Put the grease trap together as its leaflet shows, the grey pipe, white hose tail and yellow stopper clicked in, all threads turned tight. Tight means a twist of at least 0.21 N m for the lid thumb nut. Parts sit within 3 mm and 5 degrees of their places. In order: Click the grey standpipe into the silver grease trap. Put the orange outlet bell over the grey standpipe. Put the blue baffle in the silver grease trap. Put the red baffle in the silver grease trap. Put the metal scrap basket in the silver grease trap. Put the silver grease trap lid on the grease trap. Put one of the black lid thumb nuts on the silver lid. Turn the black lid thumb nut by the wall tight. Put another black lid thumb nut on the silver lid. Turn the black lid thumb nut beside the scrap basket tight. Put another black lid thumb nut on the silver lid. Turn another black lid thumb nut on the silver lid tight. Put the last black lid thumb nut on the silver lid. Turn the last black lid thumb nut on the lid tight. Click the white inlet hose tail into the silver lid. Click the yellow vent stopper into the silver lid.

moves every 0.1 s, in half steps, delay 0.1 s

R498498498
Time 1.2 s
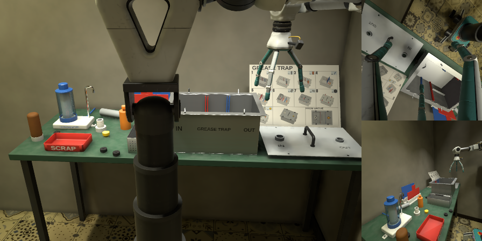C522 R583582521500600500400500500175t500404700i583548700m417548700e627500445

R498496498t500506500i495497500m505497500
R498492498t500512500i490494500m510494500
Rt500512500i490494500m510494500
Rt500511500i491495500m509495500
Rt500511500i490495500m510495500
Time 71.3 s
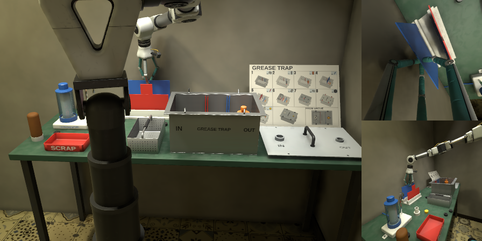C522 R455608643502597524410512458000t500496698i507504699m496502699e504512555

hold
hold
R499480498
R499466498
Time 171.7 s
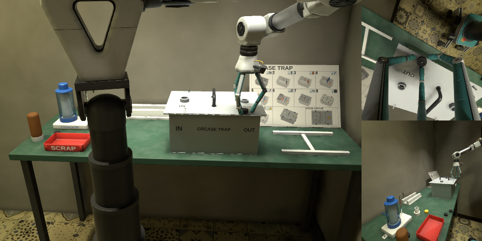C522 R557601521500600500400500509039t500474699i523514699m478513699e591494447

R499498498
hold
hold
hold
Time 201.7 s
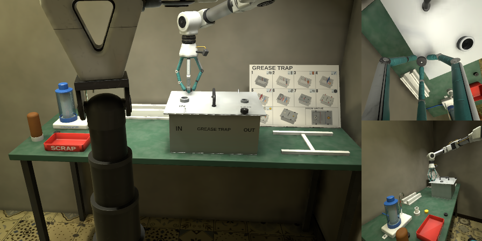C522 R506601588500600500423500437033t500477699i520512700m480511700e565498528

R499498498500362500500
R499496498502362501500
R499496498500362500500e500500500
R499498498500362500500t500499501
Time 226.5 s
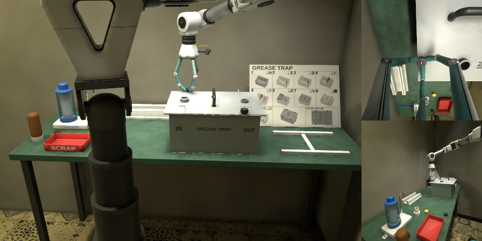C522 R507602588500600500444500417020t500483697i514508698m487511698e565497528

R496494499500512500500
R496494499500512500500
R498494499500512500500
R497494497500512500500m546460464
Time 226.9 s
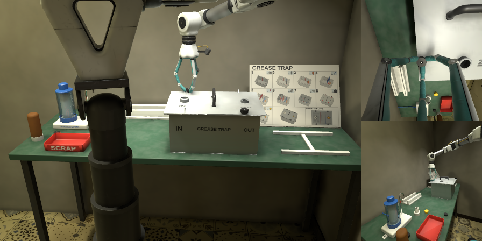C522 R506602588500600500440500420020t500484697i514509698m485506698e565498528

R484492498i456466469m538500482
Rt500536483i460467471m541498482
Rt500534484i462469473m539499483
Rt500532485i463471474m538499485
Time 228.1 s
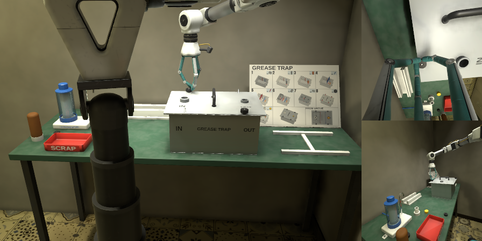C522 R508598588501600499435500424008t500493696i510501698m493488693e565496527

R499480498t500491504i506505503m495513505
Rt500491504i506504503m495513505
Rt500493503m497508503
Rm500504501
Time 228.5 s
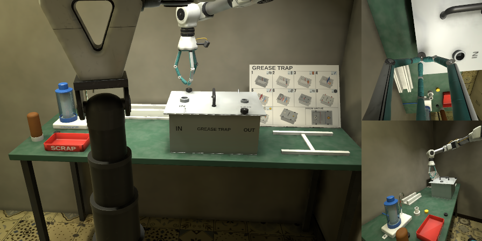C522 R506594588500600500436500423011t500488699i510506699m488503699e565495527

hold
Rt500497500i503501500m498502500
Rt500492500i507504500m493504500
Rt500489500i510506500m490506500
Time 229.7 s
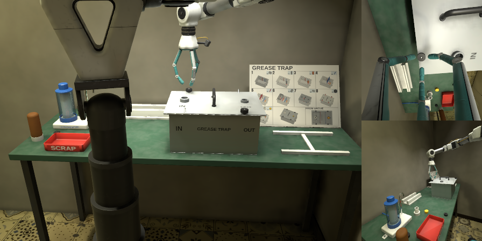C522 R506592587500600500438500422042t500473699i524514700m476514700e566495527

R421490448500432500500
R409494441500418500500
R402496437501412498500
R400498434500408500500
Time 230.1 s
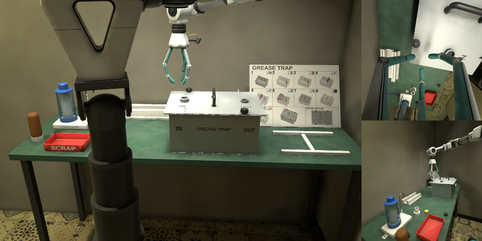C522 R494590580500600500469500405043t500472699i524514700m476514700e563493529

R398498434500408500500e454498539
R398498434498408499500e449496541
R398498434500410500500e447496541
R398498434500410500500e438498543
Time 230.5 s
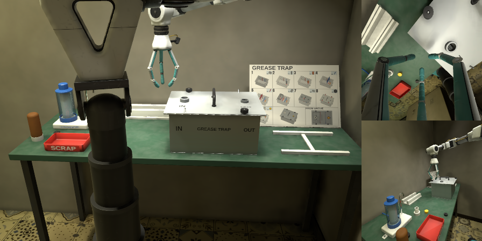C522 R477590570500600500524500403043t500472699i524514700m476514700e555493537

R400498434500410500500
R400498434500408500500
R400498434498408499500
R400498434500408500500
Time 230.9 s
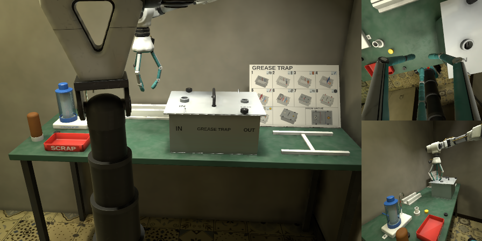C522 R460590559501600501571500429043t500472699i524514700m476514700e543492545

R398498434499410502500
R398500434499410502500e405500533
R400510434500410500500
R402522437500410500500
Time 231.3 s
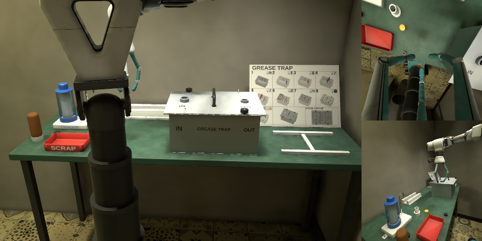C522 R442590548500600500597500477043t500472699i524514700m476514700e527493552

R409544441500416500500
R419564448498426501500
R435586457499442502500
R452604465499454502500
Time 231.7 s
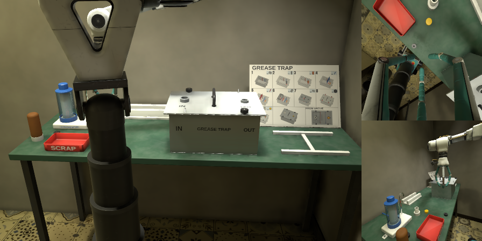C522 R426596538501600500596499527043t500472699i524514700m476514700e508497556

R467616476500468500500
R478622483500480500500e457568492
R488620490502490501500
R493612494
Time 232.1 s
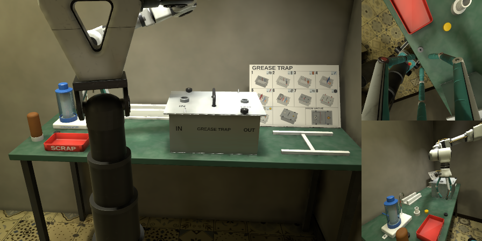C522 R419616534501600499588499548043t500472699i524514700m476514700e497508556

R497588497501498502500
R501564498
R499534498
R499516498
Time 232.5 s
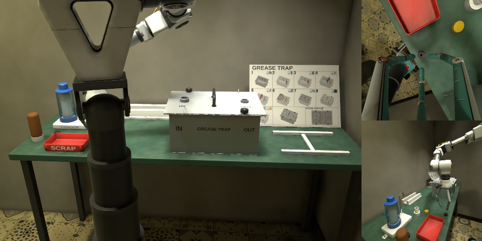C522 R418632534500600500587500550043t500472699i524514700m476514700e494518554

hold
hold
hold
R499514496
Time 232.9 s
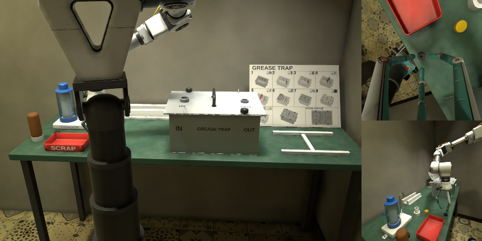C522 R418635534500600500587500550043t500472699i524514700m476514700e494519554

R500532494
R500546494
R499548496
R498546499
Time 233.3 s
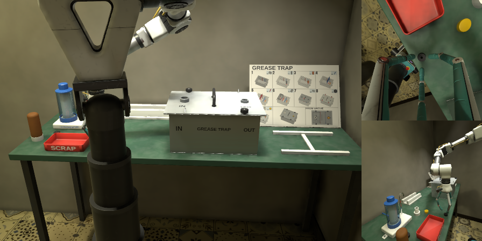C522 R418639533500600500587500550043t500472699i524514700m476514700e493522553

R499542498
R499526498
hold
R499502498
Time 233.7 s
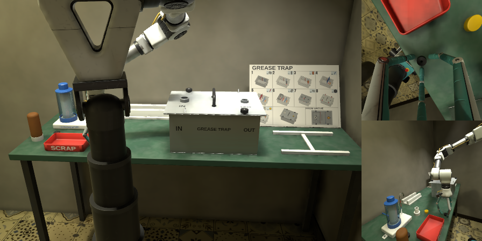C522 R418647533500600500587500550043t500472699i524514700m476514700e491527551

Rt500503500i497499500m503498500
Rt500508500i492496500m508495500
Rt500512500i489494500m511493500
Rt500501499i498499499m502499499
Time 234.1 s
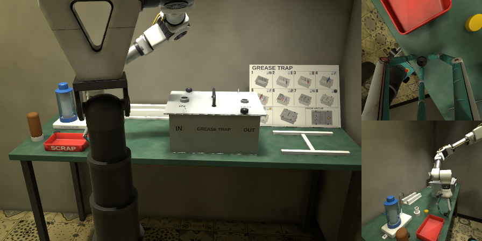C522 R418647533500600500587500550031t500478699i519511700m481511700e491527551

Rt500506498i493495497m508496497
Rt500512496i485491494m515491494
Rt500517495i479488492m521488492
hold
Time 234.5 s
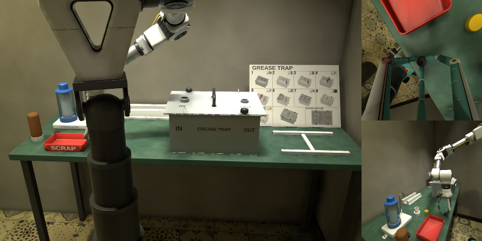C522 R418647533500600500587500550023t500482698i516509698m485509699e491527551

hold
R499480498
R499458498
R498428499
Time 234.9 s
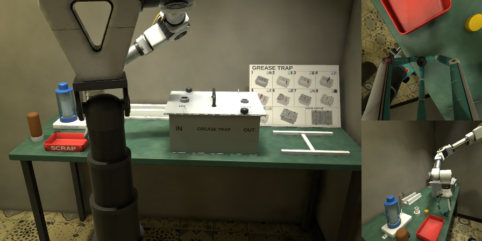C522 R418647533500600500587500550022t500483698i515509698m486509699e492527551

R499408498
R499386498
R499374498e519422520
R499364498
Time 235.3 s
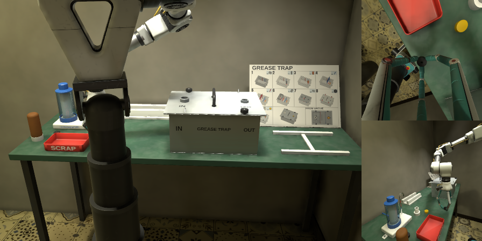C522 R418630533499600500587500550022t500483698i515509698m486509699e495515555

R501362498
R508360500
R518364503499498498500
R538370513499494498500
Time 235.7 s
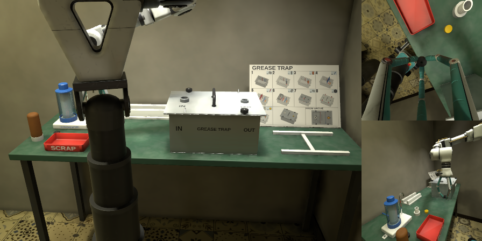C522 R419609533499600500587500550021t500483698i515509698m486509699e498504557

R557382518499490498500
R584404528500486500500
R602426535500484500500e626448475
R618452540500482500500
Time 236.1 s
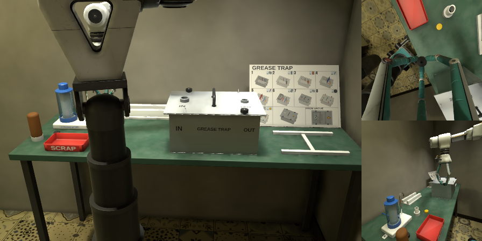C522 R427588536500600500584500554021t500483698i515509698m486509699e511492556

R623470543499482498500
R627488544499480498500
R627494544501480498500
R627498544501480498500e630502429
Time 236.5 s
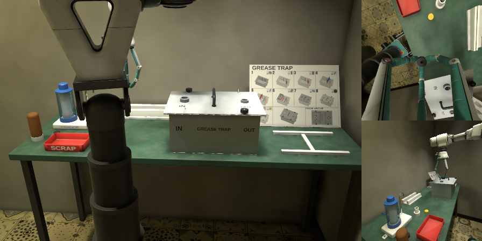C522 R449582544499600500578500563021t500483698i515509698m486509699e535487549

R627498544501480498500e619500424
R627498544501480498500e613502418
R626496546501480498500e606506414
R629498545501480498500e596510411
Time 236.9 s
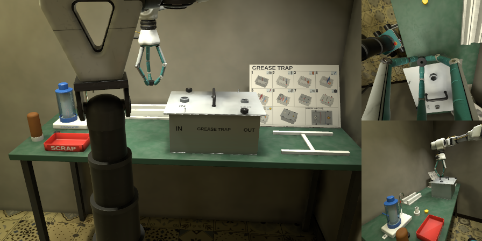C522 R471582552499600500569500572021t500483698i515509698m486509699e556488536

R629498545501480498500e588512409
R629498545501480498500e577510412
R627496544501480498500
R627496544501480498500
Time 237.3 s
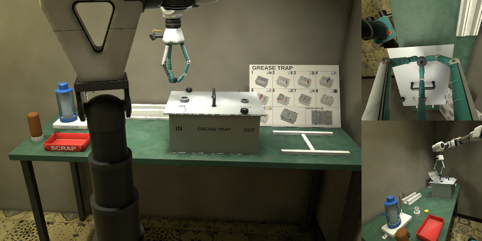C522 R494582560500600500560500580021t500483698i515509698m486509699e571489520

R627498544500480500500
R629498545500480500500
R629498545501480498500
R629498545501480498500
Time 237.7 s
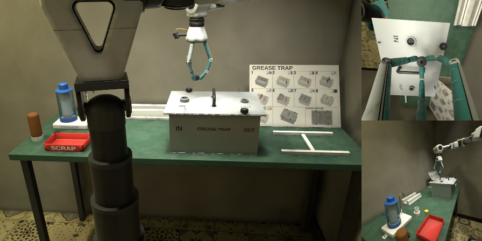C522 R516582568499600500550501586021t500483698i515509698m486509699e580492508

R627496544501480498500
R627496544501480498500
R627496544501480498500
R627500544502480499500
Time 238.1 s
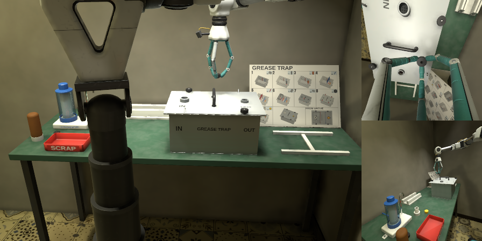C522 R539582576499600499539501592021t500483698i515509698m486509699e584493500

R621508543502482499500
R600528535502484499500e498500508
R572548525501488498500e495502517
R540558513e493502517
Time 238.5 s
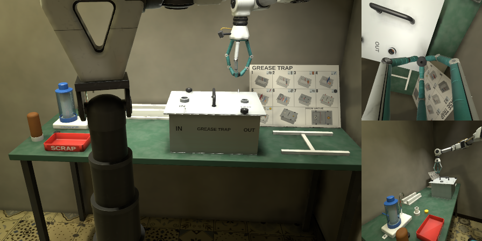C522 R560584583499600500529500596021t500483698i515509698m486509699e584494498

R519552505
R504530499
hold
hold
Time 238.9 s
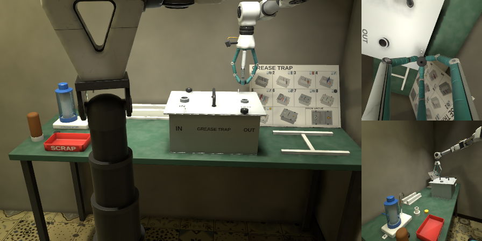C522 R566593585500600499526501596021t500483698i515509698m486509699e583495501

R497498497
hold
R497498497
R485502494
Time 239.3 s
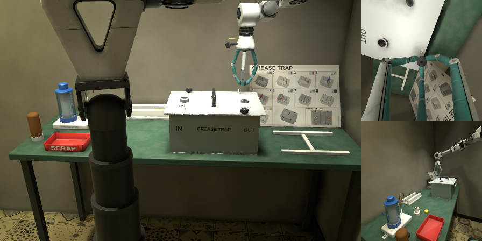C522 R566594585500600500526500596021t500483698i515509698m486509699e583495501

R474508488
R470514487
R476518491
R485520494i480490492m521489492
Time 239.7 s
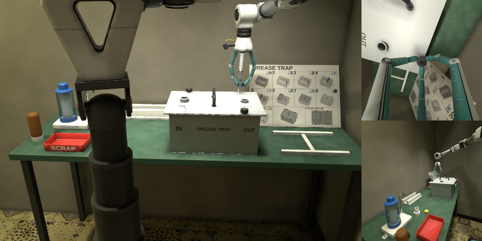C522 R563595584500600500526500596021t500483698i515509698m486509699e583495501

R493520496
hold
hold
hold
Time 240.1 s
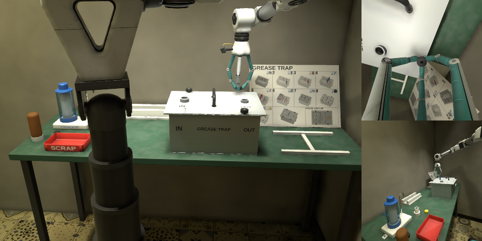C522 R561599584500600500526500596021t500483698i515510698m486509699e582495502

hold
R497502497
R497506497
R499508498
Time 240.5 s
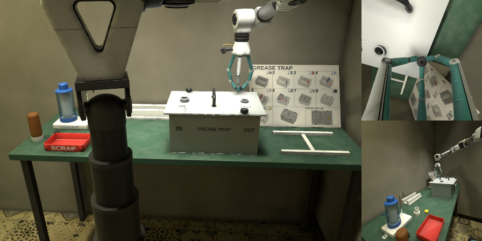C522 R561599584500600500526500596021t500483698i515510698m486509699e582495502

R499506498502506501500
R499502498502544501500
R497500497502586501500
R497498497500618500500
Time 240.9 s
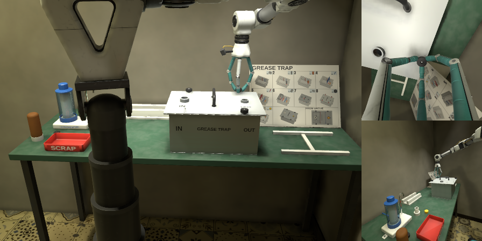C522 R561601584500600500532500595021t500483698i515509698m486509699e582496502

R498498499500630500500
R498498499500634500500e498498506
R498498499500634500500
R498498499500634500500
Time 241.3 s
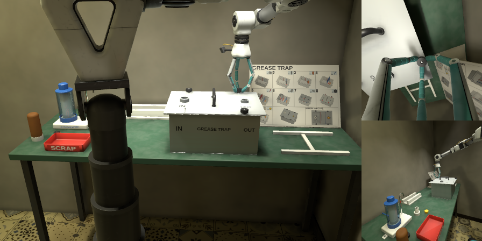C522 R561601584500600500587500549021t500483698i515509698m486509699e582496502

R499500498500634500500
R499498498500634500500
R499498498501636498500
R499498498501634498500e499498504
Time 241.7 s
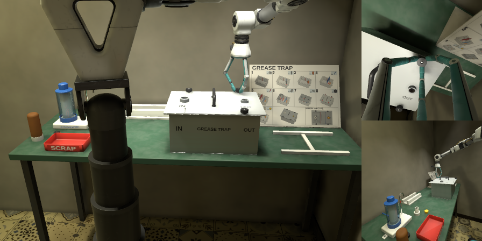C522 R561601584500600500596500472021t500483698i515509698m486509699e582496503

R499500498501634498500
R499498498500634500500
R499498498500634500500
R499498498500634500500
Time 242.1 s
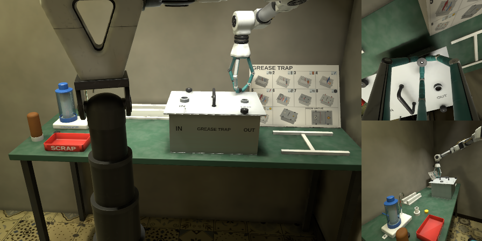C522 R561601584500600500546500411021t500483698i515510698m486509699e582496503

R499498498500634500500
R499498498500636500500
R499498498500636500500
R499498496500634500500
